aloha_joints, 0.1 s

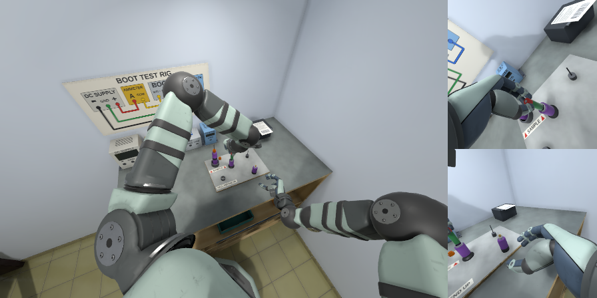R joints 107 -15 19 99 -22 51 31, 501 128 76, 11 86 -51, 99 -13 0, 40, tips 13 13 105, 20 66 105, 5 65 105, -8 34 56. L joints 124 26 32 107 67 13 42, 512 322 121, 5 2 -100, -51 -86 -4, 6, tips 13 -28 105, 21 -46 106, 5 -47 105, -9 -37 47. Torso joints 735. Base. Head 39 47. Camera 117 52 668, 52 43 -74, 63 -78 0
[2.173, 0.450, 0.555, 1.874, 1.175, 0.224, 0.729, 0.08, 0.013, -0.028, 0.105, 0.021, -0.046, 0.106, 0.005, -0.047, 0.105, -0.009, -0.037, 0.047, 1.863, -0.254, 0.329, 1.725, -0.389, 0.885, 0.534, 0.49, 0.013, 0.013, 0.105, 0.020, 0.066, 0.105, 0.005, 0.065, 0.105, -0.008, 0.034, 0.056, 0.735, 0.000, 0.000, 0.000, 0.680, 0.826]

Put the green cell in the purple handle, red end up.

[2.160, 0.429, 0.555, 1.865, 1.186, 0.222, 0.738, 0.00, 0.015, -0.036, 0.102, 0.019, -0.040, 0.104, 0.005, -0.044, 0.104, -0.009, -0.037, 0.047, 1.863, -0.254, 0.329, 1.725, -0.389, 0.885, 0.534, 0.50, 0.013, 0.013, 0.105, 0.020, 0.066, 0.105, 0.005, 0.065, 0.105, -0.008, 0.033, 0.055, 0.735, 0.000, 0.000, 0.000, 0.678, 0.827]
